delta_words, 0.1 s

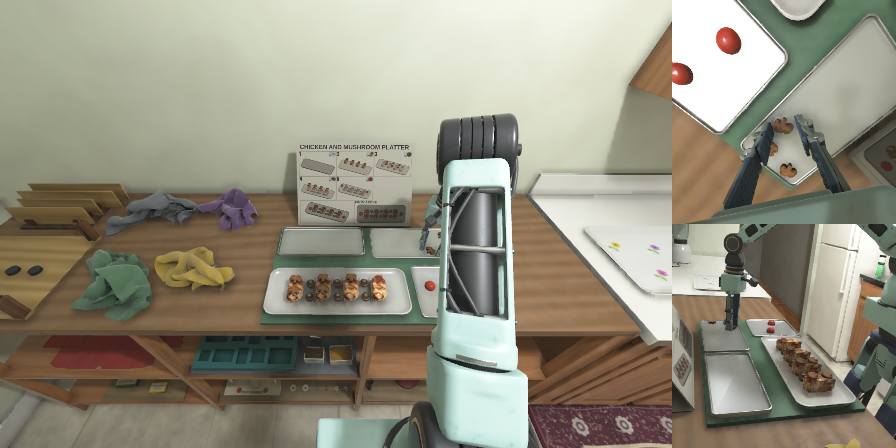R 316 650 587, 0 100 0, -86 0 51, 40. Base. Camera 1569, 0 68 73, 100 0 0

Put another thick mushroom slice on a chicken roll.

R right 0 close 14 B500500500
